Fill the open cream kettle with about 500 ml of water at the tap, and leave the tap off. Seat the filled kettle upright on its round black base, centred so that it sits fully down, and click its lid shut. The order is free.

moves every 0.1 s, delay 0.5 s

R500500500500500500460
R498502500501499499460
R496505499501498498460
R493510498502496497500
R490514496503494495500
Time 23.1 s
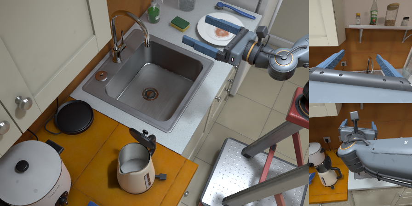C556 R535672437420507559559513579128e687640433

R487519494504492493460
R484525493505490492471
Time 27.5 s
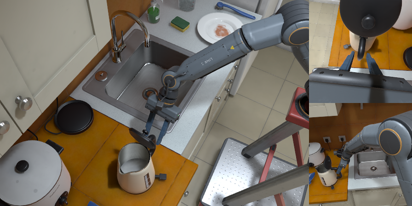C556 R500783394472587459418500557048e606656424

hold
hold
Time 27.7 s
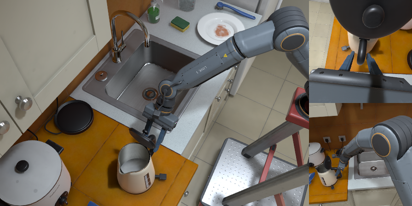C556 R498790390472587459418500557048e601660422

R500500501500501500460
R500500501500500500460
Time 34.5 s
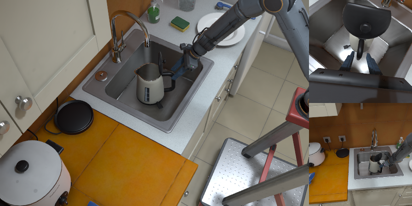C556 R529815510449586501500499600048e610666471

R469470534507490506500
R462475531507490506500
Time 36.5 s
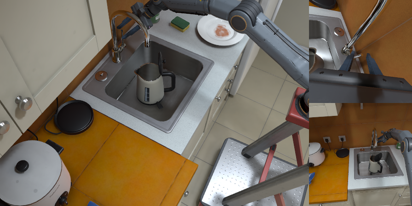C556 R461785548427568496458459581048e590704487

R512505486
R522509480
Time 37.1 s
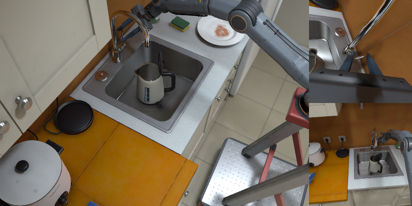C556 R462786546426568496458459581048e590703486

R507513490
hold
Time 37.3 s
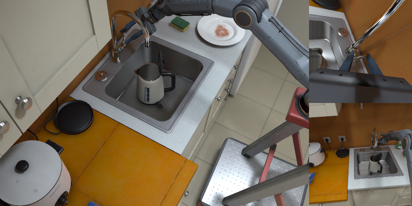C556 R467786543426567498459458581048e593696484

R502508494
hold
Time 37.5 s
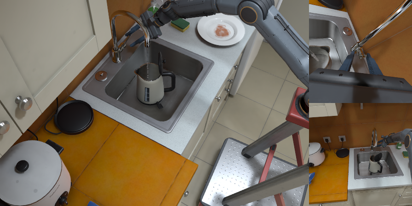C556 R473789539426567498460458581048e595690482

hold
hold
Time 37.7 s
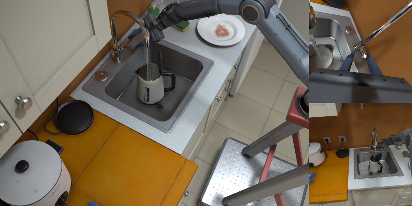C556 R475792538425567498460457581049e597688482

R501508493
hold
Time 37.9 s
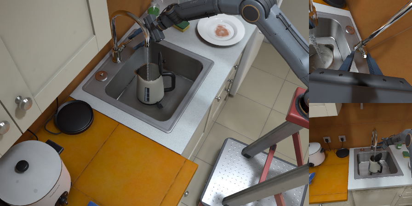C556 R475792538425566499460457581049e597688482

hold
hold
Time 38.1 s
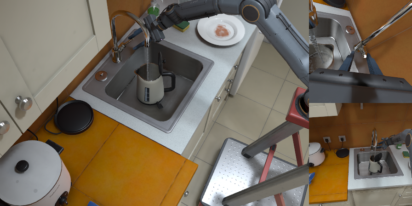C556 R475792538425566499460457581049e597688482

hold
hold
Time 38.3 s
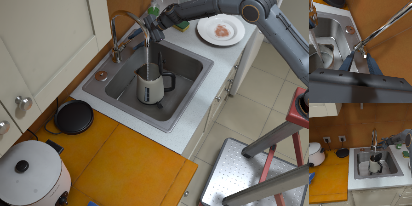C556 R475792538425566499460457581049e597688482

hold
hold
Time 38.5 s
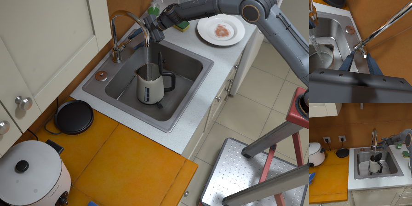C556 R475792538425566499460457581049e597688482

hold
hold
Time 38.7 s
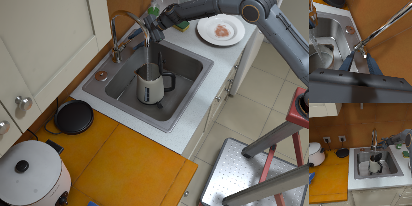C556 R475792538425566499460457581049e597687482

hold
hold
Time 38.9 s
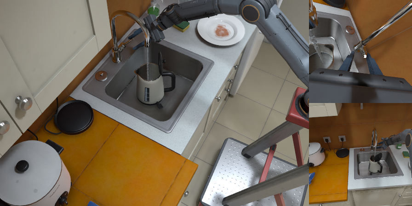C556 R475792538425566499460457581049e597687482

hold
hold
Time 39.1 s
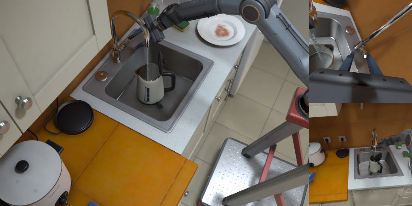C556 R475792538425566499460457581049e597687482

hold
hold
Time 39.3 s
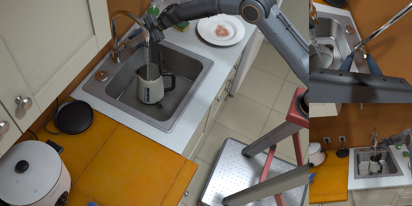C556 R475792538425566499460457581049e597687482

hold
hold
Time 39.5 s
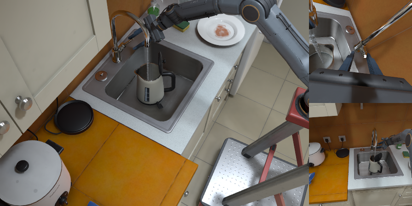C556 R475792538425566499460457581049e597687482

hold
hold
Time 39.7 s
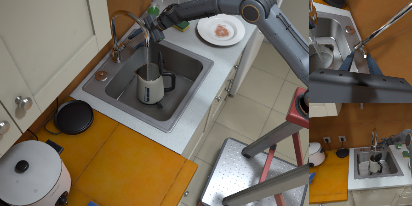C556 R475792538425566499460457581049e597687482

hold
hold
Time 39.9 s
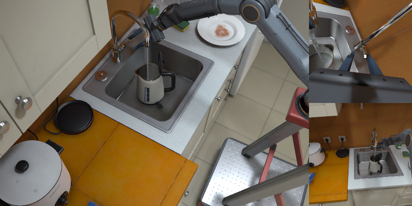C556 R475792538425566499460457581049e597687482

hold
hold
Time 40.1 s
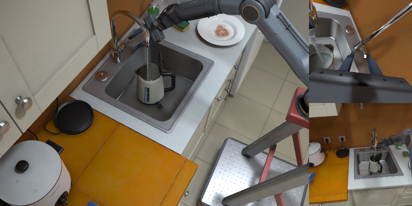C556 R475792538425566499460457581049e597687482

hold
hold
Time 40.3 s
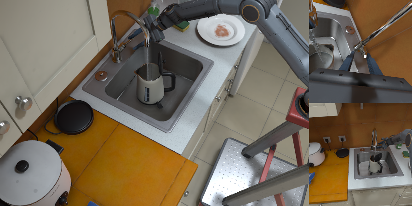C556 R475792538425566499460457581049e597687482

hold
hold
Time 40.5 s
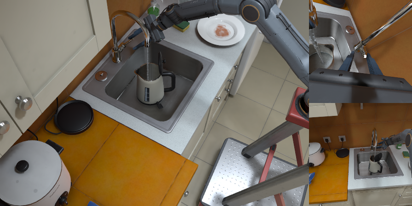C556 R475792538425566499460457581049e597687482

hold
hold
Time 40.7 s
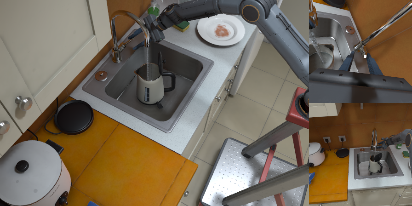C556 R475792538425566499460457581049e597687482

hold
hold
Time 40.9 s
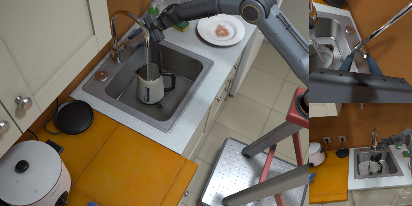C556 R475792538425566499460457581049e597687482

hold
hold
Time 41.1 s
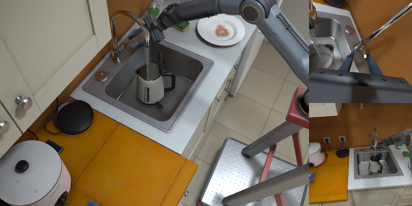C556 R475792538425566499460457581049e597687482

hold
hold
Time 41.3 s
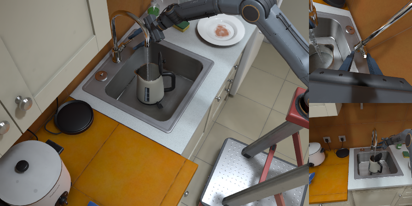C556 R475792538425566499460457581049e597687482

hold
hold
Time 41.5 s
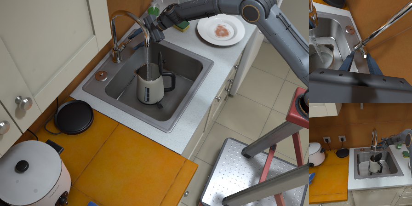C556 R475792538425566499460457581049e597687482

hold
hold
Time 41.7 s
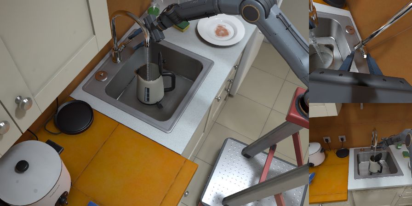C556 R475792538425566499460457581049e597687482

hold
hold
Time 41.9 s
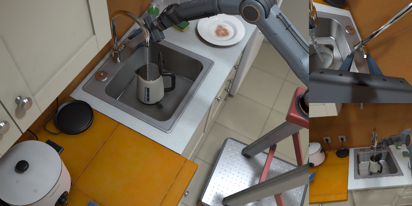C556 R475792538425566499460457581049e597687482

hold
hold
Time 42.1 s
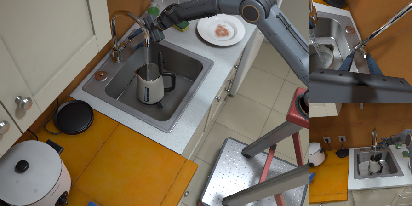C556 R475792538425566499460457581049e597687482

hold
hold
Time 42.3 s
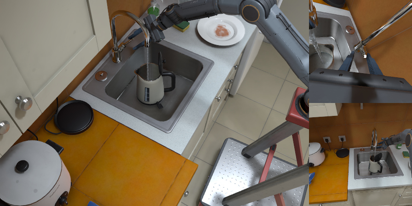C556 R475792538425566499460457581049e597687482

hold
hold
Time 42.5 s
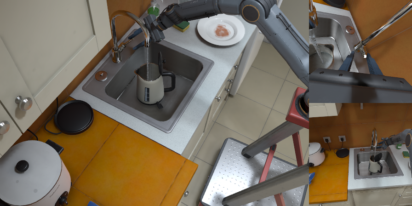C556 R475792538425566499460457581049e597687482

hold
hold
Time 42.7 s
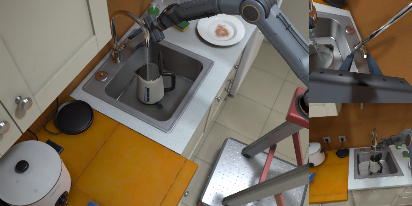C556 R475792538425566499460457581049e597687482

hold
hold
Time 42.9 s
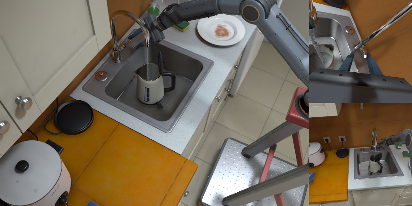C556 R475792538425566499460457581049e597687482

hold
hold
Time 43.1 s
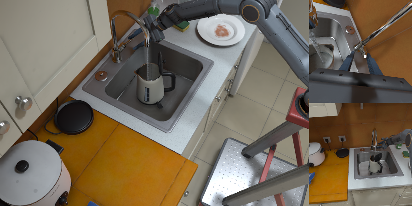C556 R475792538425566499460457581049e597687482

hold
hold
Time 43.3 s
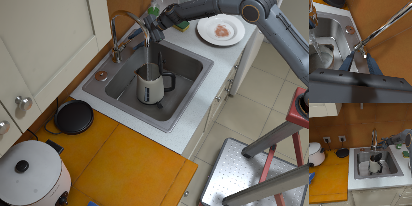C556 R475792538425566499460457581049e597687482

hold
hold
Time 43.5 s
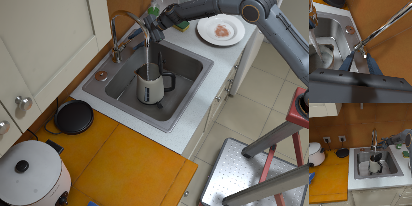C556 R475792538425566499460457581049e597687482

hold
hold
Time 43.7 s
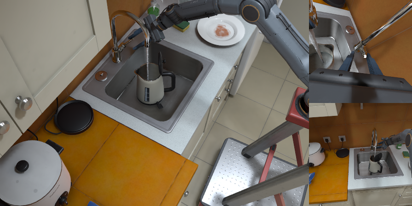C556 R475792538425566499460457581049e597687482

hold
R500507496
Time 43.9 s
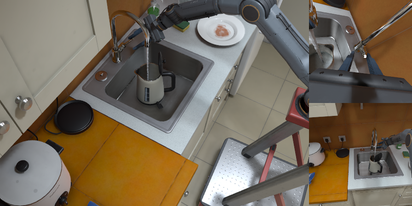C556 R475792538425566499460457581049e597687482

R491498509
R481489523
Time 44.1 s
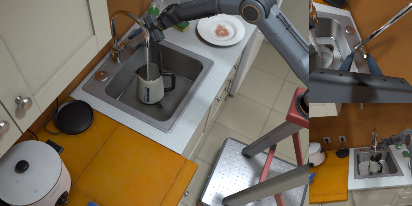C556 R475792538425566499460457581049e597687482

R474481528
R471480522
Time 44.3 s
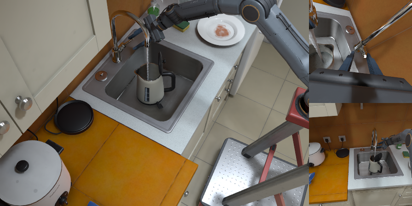C556 R475792538425566499460457581049e597687482

R469486521
R469493520
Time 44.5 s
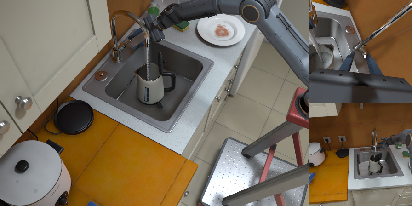C556 R475792538426567498460457581048e597688482

R475498518
R483500514
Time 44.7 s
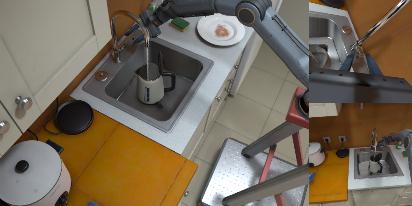C556 R470788544427568497458459581048e595693484

R485500514
hold
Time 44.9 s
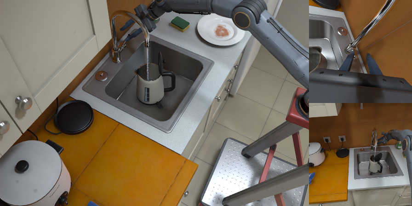C556 R464784547427568495457460581048e592699486

hold
R493499509505503505507
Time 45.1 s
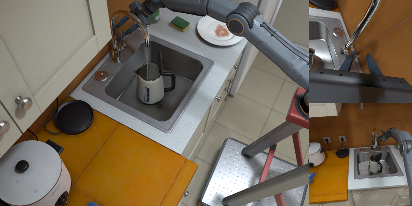C556 R458783550428569494456461581049e589709488

R500498505
R513491506
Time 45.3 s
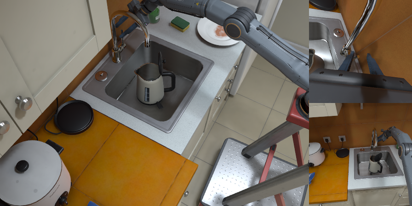C556 R458783550429570492455464581051e588715489

R529484510503501502490
R546482510501502499500
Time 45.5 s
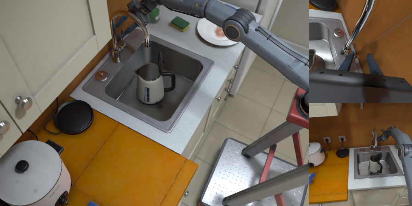C556 R458783550430571491454465582051e587717490

R550488500498504497500
R551498489496506496500
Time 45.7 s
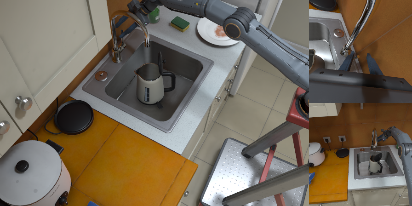C556 R458783550429570493456463582049e588715489

R552501484495506495500
R551503482494506495461
